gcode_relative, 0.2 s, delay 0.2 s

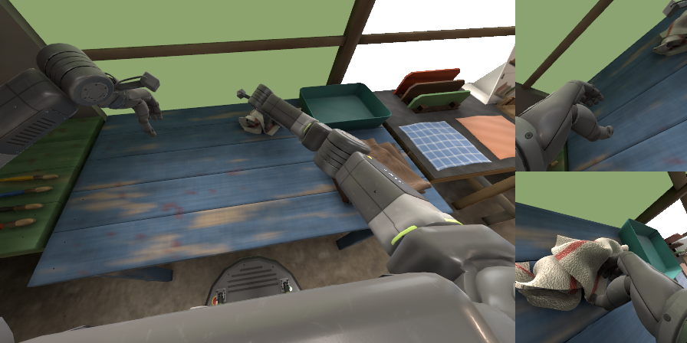R 692 -157 803, 1 -1 -100, 75 -67 2, 42, tips 15 18 124, 21 75 125, 4 76 125, -13 76 121, -28 78 109. L 542 231 982, 0 0 -100, -100 1 0, 57, tips 15 -11 124, 21 -83 125, 4 -83 125, -13 -83 122, -28 -85 109. Base. Head -8 52. Camera 101 -9 1335, 55 -9 -83, -14 -99 1

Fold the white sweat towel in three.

T1 G91 G1 X-0.1 Y0.0 Z-1.7 A0.0 B0.0 C0.0 S42.1
T2 G91 G1 X0.0 Y0.0 Z0.0 A0.0 B0.0 C0.0 S57.1
